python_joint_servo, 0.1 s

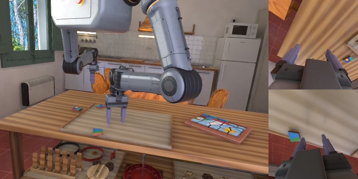R joints -8 33 -76 123 18 -89 0, 102 -61 72, 0 0 -100, 88 -48 0, 57. L joints 5 4 34 97 3 -104 -72, 390 494 133, 0 0 -100, -57 -82 0, 94. Torso joints 596. Base. Camera -488 -644 423, 75 62 -23, 65 -76 7
right.servo_j([-0.136, 0.576, -1.331, 2.138, 0.308, -1.549, -0.008])
right.gripper.move(0.057)
left.servo_j([0.092, 0.074, 0.602, 1.694, 0.044, -1.814, -1.250])
left.gripper.move(0.094)
torso.move(0.596)
base.move(0.000, 0.000, 0.000)

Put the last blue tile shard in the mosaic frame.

right.servo_j([0.013, 0.526, -1.593, 2.092, 0.330, -1.568, 0.233])
left.servo_j([0.093, 0.074, 0.603, 1.694, 0.044, -1.816, -1.251])
